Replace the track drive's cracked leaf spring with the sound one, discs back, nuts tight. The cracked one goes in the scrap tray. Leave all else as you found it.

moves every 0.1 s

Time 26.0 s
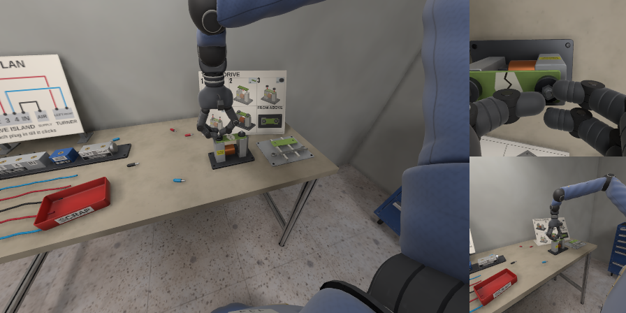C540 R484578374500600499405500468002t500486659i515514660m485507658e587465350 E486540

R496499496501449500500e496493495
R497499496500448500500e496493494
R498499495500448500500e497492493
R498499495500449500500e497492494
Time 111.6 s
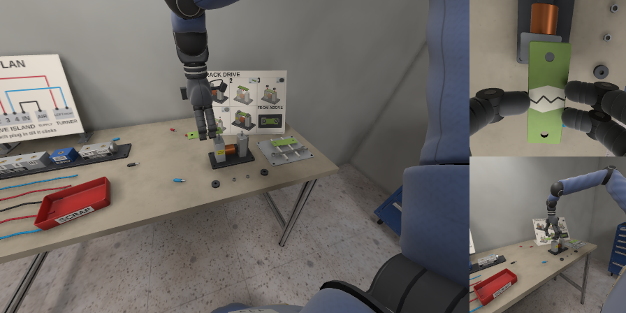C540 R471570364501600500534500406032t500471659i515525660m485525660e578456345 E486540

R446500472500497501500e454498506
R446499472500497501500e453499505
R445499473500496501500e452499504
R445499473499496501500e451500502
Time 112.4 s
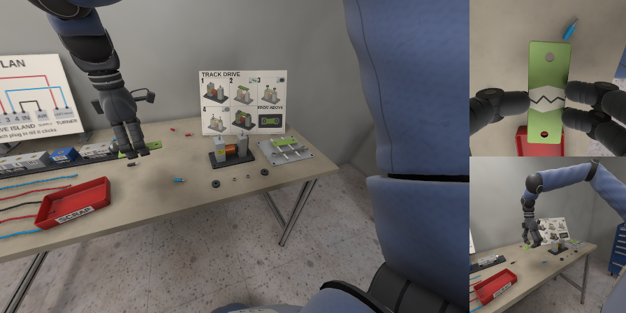C540 R426570342501600499544499410032t500471659i515525660m485525660e536454344 E486540

R446499473500496501500e449502490
R445500473500496501500e449502486
R445500473500497501500
R447501473500497500500
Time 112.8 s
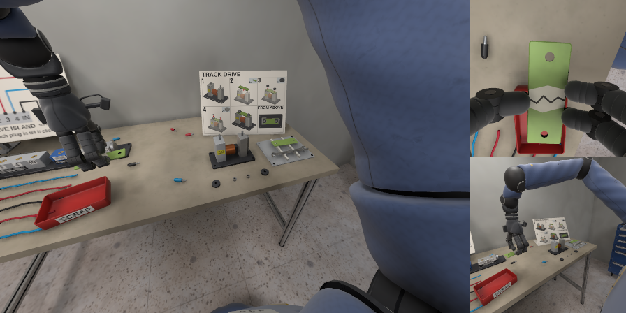C540 R403571332501600499548499412032t500471659i515525660m485525660e514455338 E486540

R447504473500497500500
R448510474501497501500
R456523478501497501500e456517490
R466534483500498501500e463522497
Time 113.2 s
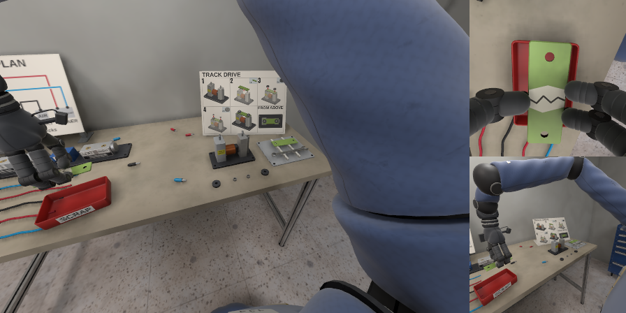C540 R383578322501600500552499415032t500471659i515525660m485525660e492460331 E486540

R479536490e475522505
R491530495500499502500
R499516498
hold
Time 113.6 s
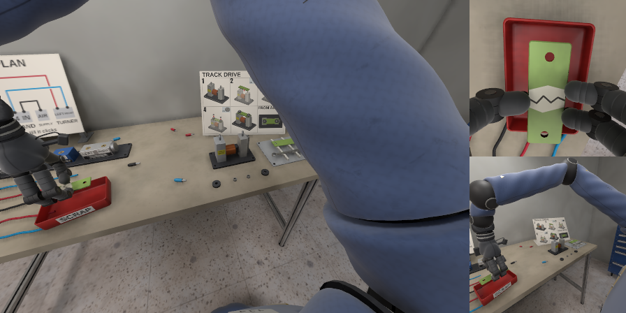C540 R379588320500600500553499415032t500471659i515525660m485525660e485467332 E486540

hold
R501499499
hold
hold
R501499500
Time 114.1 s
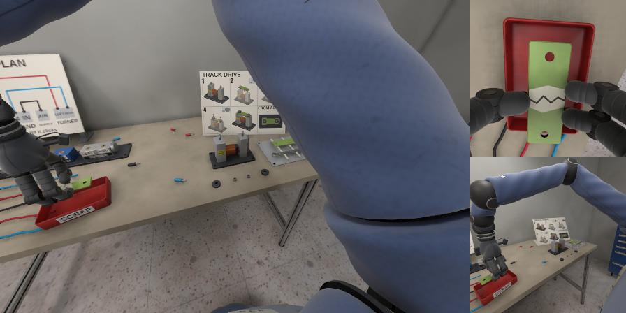C540 R379588320500600500553500415032t500471659i515525660m485525660e485467332 E486540

R502499500
hold
hold
hold
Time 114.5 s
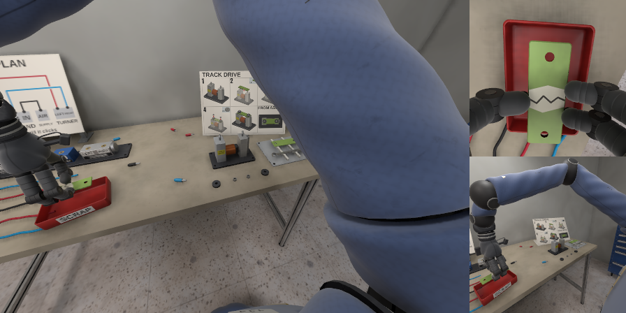C540 R380588320500600500553500415032t500471659i515525660m485525660e486467333 E486540

R499512500
R497524501
R497527500
R499520499t500504499i500497499m500497499
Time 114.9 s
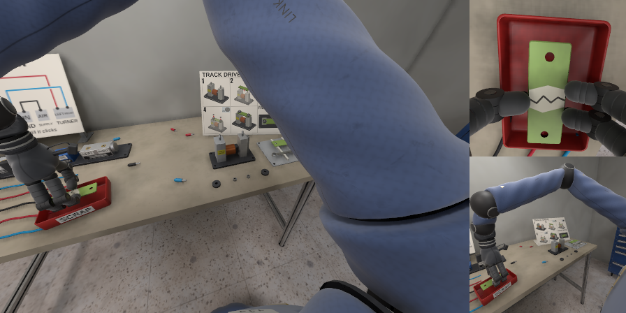C540 R379597320500600499553499415032t500471659i515525660m485525660e483472335 E486540

R501510498t500501500i500499500m500499500
R501502499t500499500i500501500m500501500
Rt500497500i500502500m500502500
Rt500496500i500504500m500504500
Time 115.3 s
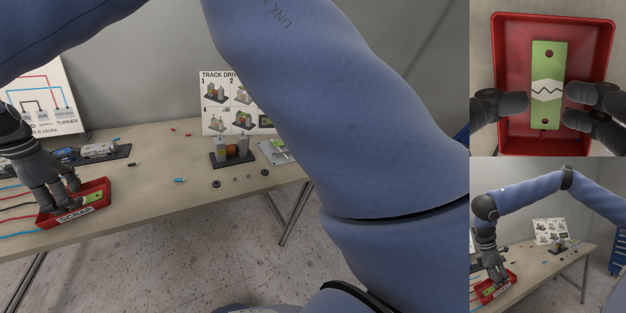C540 R379599320500600500553500415035t500469659i515527660m485527660e482473336 E486540

Rt500494500i500508500m500508500
hold
hold
hold
hold
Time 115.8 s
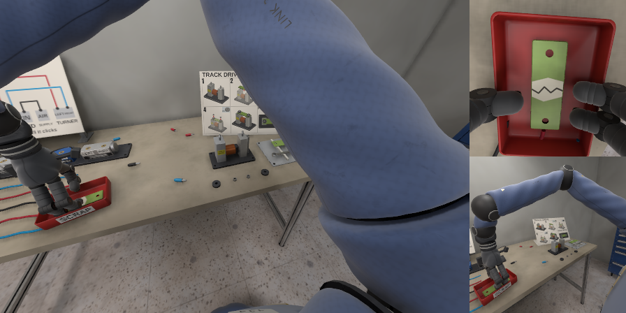C540 R379599320500600500553500415047t500464659i515534660m485534660e482473336 E486540

R500485499
R500469499t500500501
R501454499t500502500i500498499m500498499e510476485
R503447499i500499500m500499500e513473482
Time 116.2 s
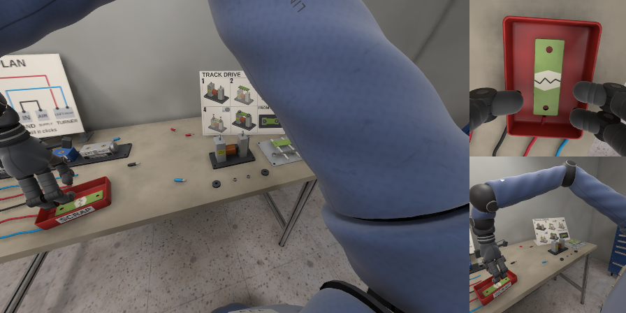C540 R379588320500600500553500415047t500464659i515534660m485534660e485467332 E486540

R512445504500501500500i500499500m500498500e521472486
R524451510t500502499i500497499m500497499
R539468517500502499500t500503498m500497499
R549485522t500499500i500501500m500501500
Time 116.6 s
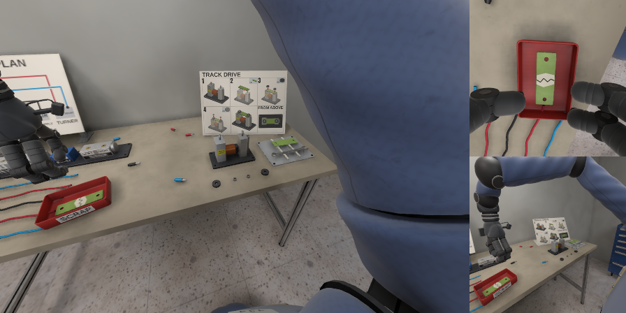C540 R388569325499600500551500414041t500467658i515531659m485531659e498456330 E486540

R555496524499502499500i500502501
R556499524499502499500t500498501e551495521
R555499523500502499500e551494516
R555498522501502499500e551496514
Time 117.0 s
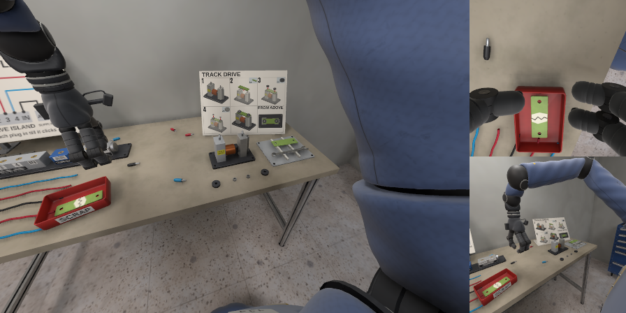C540 R411568335499600500549500413045t500465659i515533660m485533660e520453338 E486540

R555499522500502499500e551498513
R554499524500502499500e551499511
R554499524500503499500e550500509
R554499523500503499500e550501506
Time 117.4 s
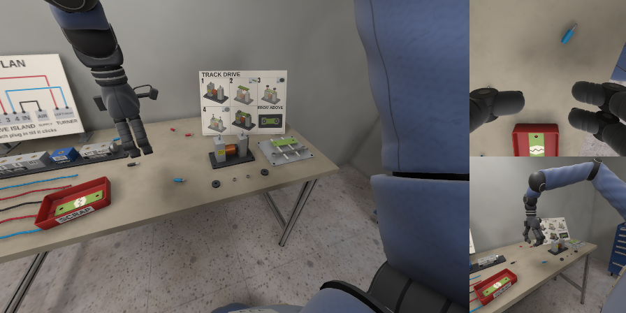C540 R434568345499600500546500411045t500465659i515533660m485533660e542453344 E486540

R554499523500503499500e550501504
R553498523500502499500e550502502
R554498523500502499500e549503500
R554499523500502499500e549504498
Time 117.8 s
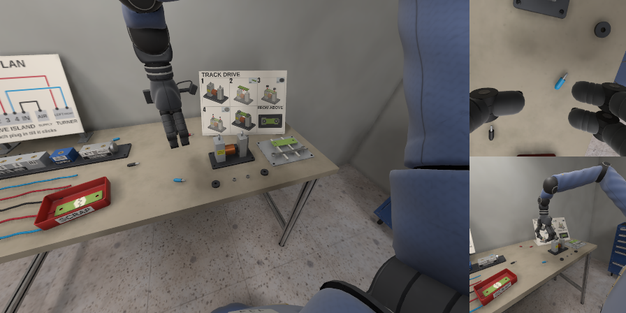C540 R457568355499600499543500410045t500465659i515533660m485533660e565454344 E486540

R554499523500503499500e548505496
R554499523501503499500
R553498523501503499500
R554498523e545507492
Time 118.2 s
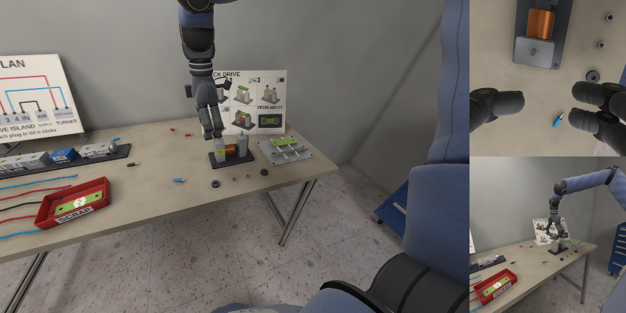C540 R480568365499600500540500408045t500465659i515533660m485533660e586456342 E486540

R554498523500502499500e543507490
R553498523500503499500e542508489
R554498523501503499500e540510489
R554498524501502498500e538510488
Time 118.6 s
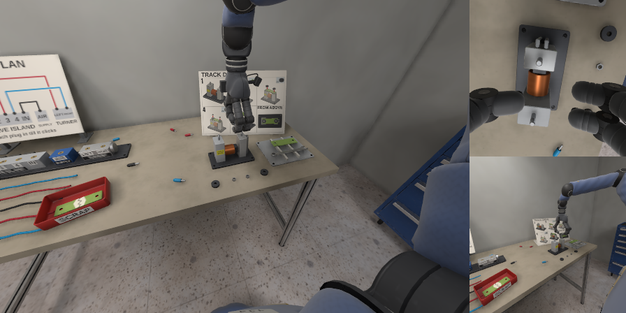C540 R503568375499600499536500407045t500465659i515533660m485533660e605460338 E486540

R554498524501502498500e536511488
R553498524501503499500e535511487
R554498523e534511487
R554497523501502499500e531512488
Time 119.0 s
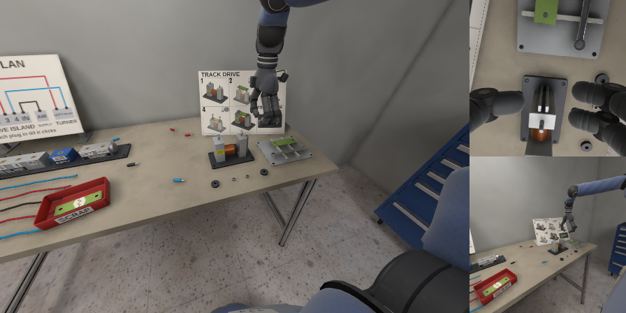C540 R526568385499600499534500406045t500465659i515533660m485533660e621465332 E486540

R554499524501502498500e529513489
R553503523501502498500e526514491
R544518520500502499500e523518497
R534534515
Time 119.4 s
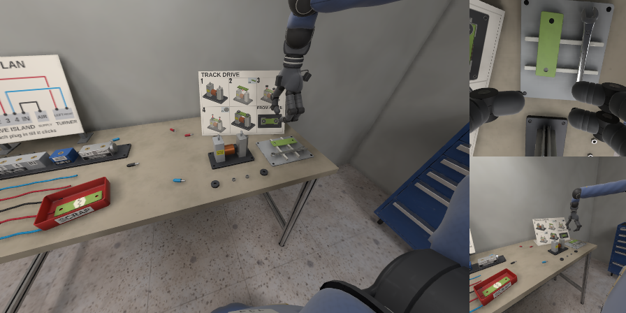C540 R547572395499600499531499405045t500465659i515533660m485533660e633472328 E486540

R519545509501501498500
R506547503501501498500
R499539499501501499500e503518512
R498526499e503512507
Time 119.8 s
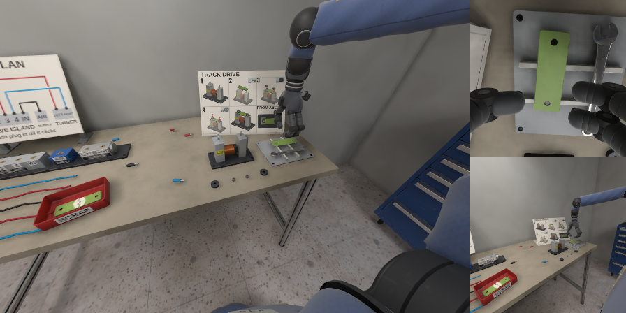C540 R552591397500600498530498405045t500465659i515533660m485533660e636480333 E486540

R499511498
R500503499
hold
hold
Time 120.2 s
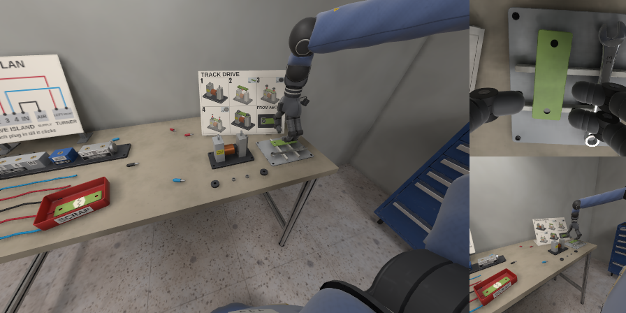C540 R552594397500600499530499405045t500465659i515533660m485533660e636482334 E486540

R499498499
hold
R498498498
R498497498
hold
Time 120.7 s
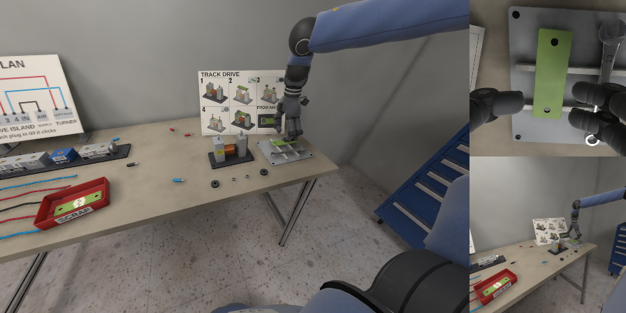C540 R552594397500600499530499405045t500465659i515533660m485533660e636482334 E486540

hold
hold
R505507499500502500500
R510516500500503500500
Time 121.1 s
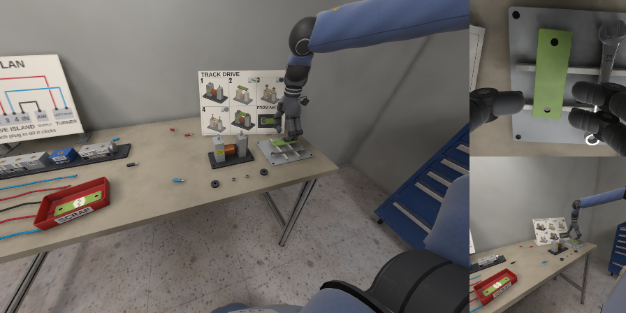C540 R553595397500600499529499404045t500465659i515533660m485533660e637482334 E486540

R509520500500503500500
R503517499
R499509498
R498502498501500500500
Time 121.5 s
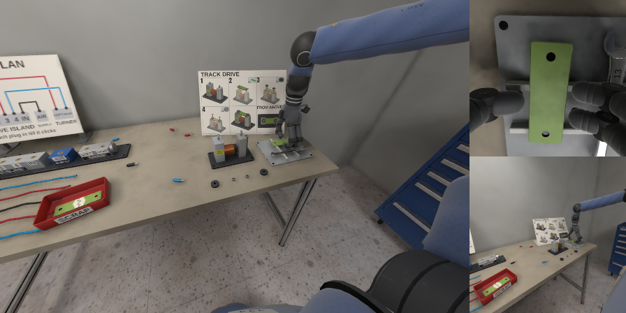C540 R555602397500600499526499404045t500465659i515533660m485533660e639487335 E486540

hold
Rt500502500i500496500m500496500
Rt500503500i500495500m500495500
Rt500506500i500495500
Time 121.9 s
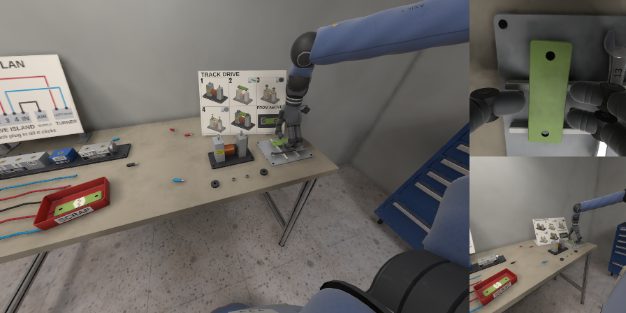C540 R555602397500600500526500403040t500467659i515530660m485530660e639487335 E486540

Rt500505500i500495500m500495500
Rt500504500i500495500m500496500
Rt500503500i500495500m500496500
Rt500499499i500499500m500500501
R500499499t500501498i500499499m500499499
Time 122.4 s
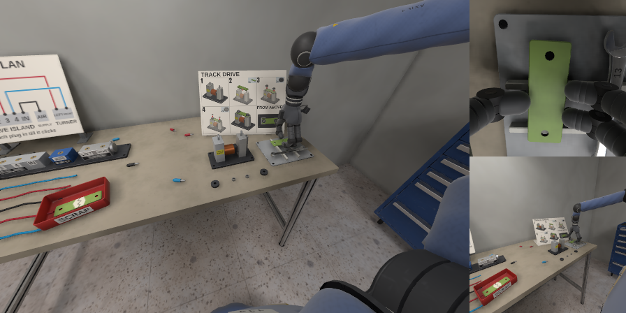C540 R555602397500600500526500403032t500471659i515525661m485526660e639487335 E486540

Rt500503497i500497498m500497498
Rt500503499
Rt500505499i500496499m500496499
hold
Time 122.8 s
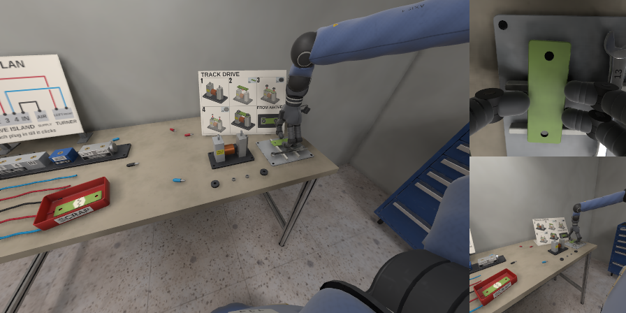C540 R555602397500600500526500403032t500471658i515525660m485525660e639487335 E486540

hold
hold
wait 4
R500490499e500496497
R500479499e499491494
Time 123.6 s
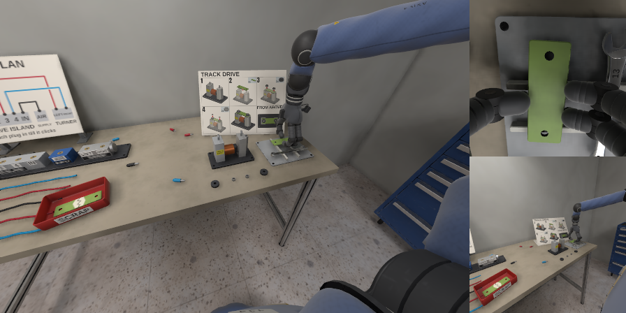C540 R555600397500600500526500403032t500471659i515525660m485525660e639486334 E486540

R499465498e499486490
R498455498e497483489
R496446498e494479488
R491443496e490476488
